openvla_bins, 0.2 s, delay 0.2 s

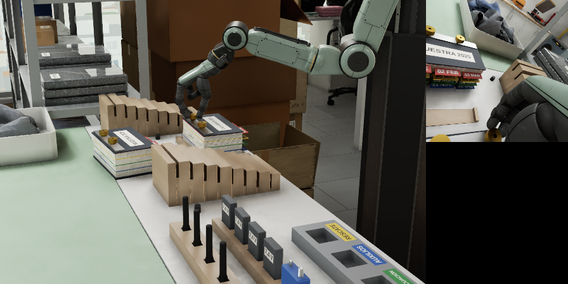R -57 -87 1794, 1 95 31, -95 -9 30, 16, tips 19 39 148, 31 74 150, 8 74 149, -13 52 68. Base. Camera 583, -1 -95 -31

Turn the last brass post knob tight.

128 128 128 129 177 144 2 128 127 129 128 129 128 128 128 128 128 128 128 128 128 128
